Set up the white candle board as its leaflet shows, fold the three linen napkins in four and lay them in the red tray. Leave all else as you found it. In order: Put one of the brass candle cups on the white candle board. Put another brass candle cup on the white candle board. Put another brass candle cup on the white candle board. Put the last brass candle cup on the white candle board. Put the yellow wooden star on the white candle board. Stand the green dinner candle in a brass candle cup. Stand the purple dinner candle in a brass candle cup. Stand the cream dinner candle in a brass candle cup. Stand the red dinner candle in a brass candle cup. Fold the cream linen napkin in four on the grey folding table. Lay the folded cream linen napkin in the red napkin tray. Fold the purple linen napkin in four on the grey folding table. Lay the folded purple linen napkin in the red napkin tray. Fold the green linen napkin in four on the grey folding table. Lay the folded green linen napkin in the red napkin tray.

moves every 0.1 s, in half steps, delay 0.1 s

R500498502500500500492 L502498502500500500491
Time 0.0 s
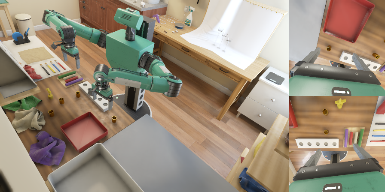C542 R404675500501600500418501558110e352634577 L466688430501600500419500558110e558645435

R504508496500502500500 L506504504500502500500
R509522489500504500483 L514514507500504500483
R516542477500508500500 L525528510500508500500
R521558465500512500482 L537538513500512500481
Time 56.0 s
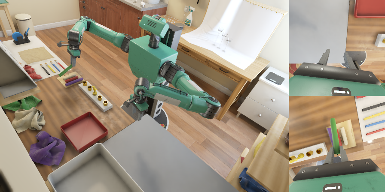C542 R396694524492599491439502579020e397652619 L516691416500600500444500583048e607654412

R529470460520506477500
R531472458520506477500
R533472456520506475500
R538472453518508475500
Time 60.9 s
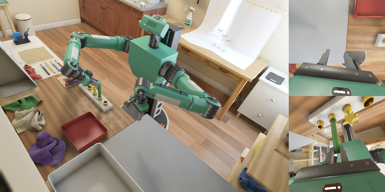C542 R453689475570564532458500591020e403655551 L516691416500600500444500583048e607654412

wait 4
R502500502
R502504502
R502506502
R500508502
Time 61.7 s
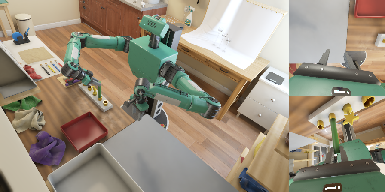C542 R453690475569564532458500591020e403655551 L516691416500600500444500583048e607654412

hold
hold
hold
hold
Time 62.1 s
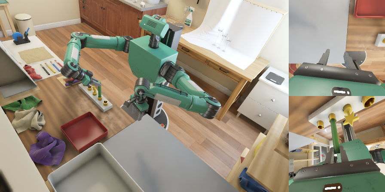C542 R453690475570564532458500591020e403656550 L516691416500600500444500583048e607654412

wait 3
R502508504
hold
hold
R500504502
hold
hold
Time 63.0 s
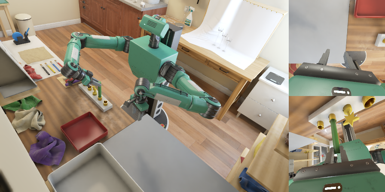C542 R453690475570564532458500591020e403656550 L516691416500600500444500583048e607654412

R502506504
R502508504
R502510502
R500512502
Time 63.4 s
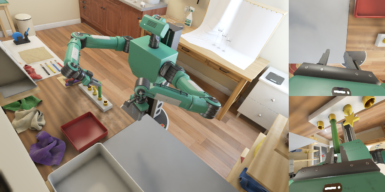C542 R453691475570564532458500591020e403656550 L516691416500600500444500583048e607654412

R500512502
R502512504
R502512504
hold
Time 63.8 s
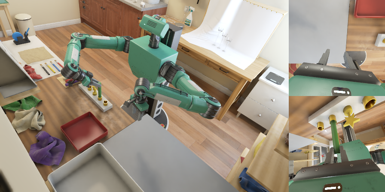C542 R453692475570564532458500591020e403657550 L516691416500600500444500583048e607654412

R500510502
R502512502
R502512504
R502512504
